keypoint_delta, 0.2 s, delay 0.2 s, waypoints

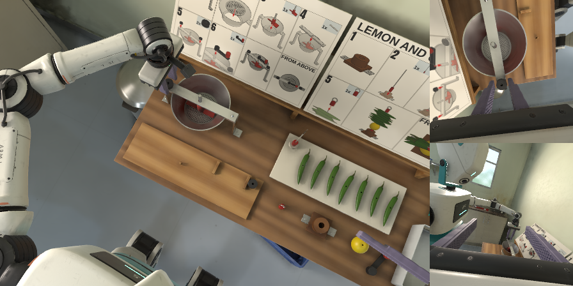R 204 650 -66, -81 7 59, 57 -16 81, 128. L -122 992 394, 0 100 0, -47 0 -88, 35. Base. Camera 1915, 0 97 22, 100 0 0

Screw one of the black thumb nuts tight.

R500500500 L500500500524501493476501506 B500500500
